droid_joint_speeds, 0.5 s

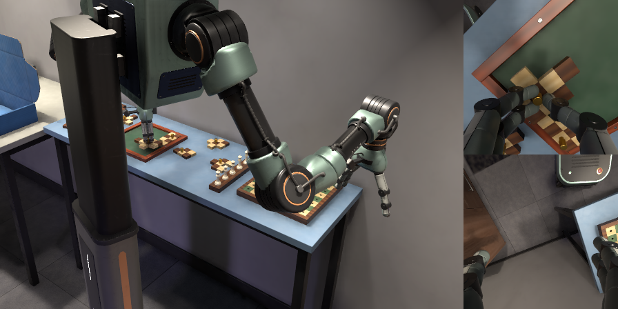R joints 6 31 106 33 -110 -81, 435 -370 235, 0 0 -100, 0 100 0, 126, tips 0 -75 146, 12 74 147, -12 74 147. L joints -31 52 88 51 -56 -113, 265 525 53, 4 2 -100, 37 93 3, 2, tips 0 10 146, 12 -10 146, -12 -9 146. Torso joints 906. Base. Camera -429 -992 919, 51 70 -49, 82 -57 3

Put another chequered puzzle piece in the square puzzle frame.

[0.00, 0.00, 0.00, 0.00, 0.00, 0.00, 0.00, 0.000, 0.000, 0.000, 0.000, 0.000, 0.000, 0.000, 0.000, 0.000, 0.00, -0.06, 0.00, -0.13, 0.04, 0.04, 1.00, 0.000, 0.000, 0.000, 0.000, 0.000, 0.000, 0.000, 0.000, 0.000, 0.000, 0.000, 0.000, 0.000]
